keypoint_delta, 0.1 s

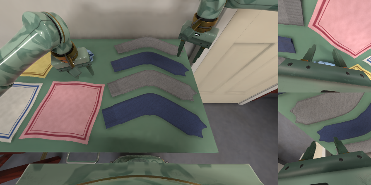R 203 313 358, 1 100 -1, -84 1 54, 59. L -238 358 299, -5 99 16, -95 0 -32, 55. Base. Head 0 60. Camera 1188, 0 87 50, 100 0 0

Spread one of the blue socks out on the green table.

R497512502496500506504499501 L524502523504502493503501495 B500500500
